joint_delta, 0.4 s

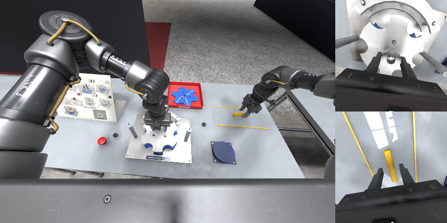R joints 92 50 -122 75 -61 9 32, 543 -494 42, 0 0 -100, -100 8 0, 45. L joints 102 2 -112 120 -66 0 21, 383 42 127, 0 0 -100, -8 -100 0, 51. Torso joints 787. Base. Head 0 54. Camera 123 0 641, 58 0 -81, 0 -100 0

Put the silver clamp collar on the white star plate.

R486496501490510499497500 L488498492494502488494491 B500500500
